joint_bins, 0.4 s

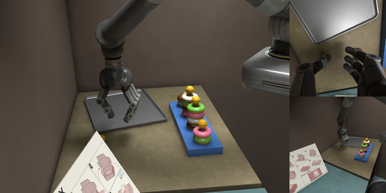R joints -64 50 -35 94 -129 -58 3, 510 367 105, -3 -2 -100, -89 -46 4, 41, tips 0 -33 176, 30 31 178, 0 31 178, -30 31 178. Torso joints 809. Camera -207 1144 629, 56 -72 -40, -80 -60 -3

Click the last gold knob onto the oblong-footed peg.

138 163 135 74 135 110 152 68 128 128 128 128 128 128 128 128 128 128 128 128 128
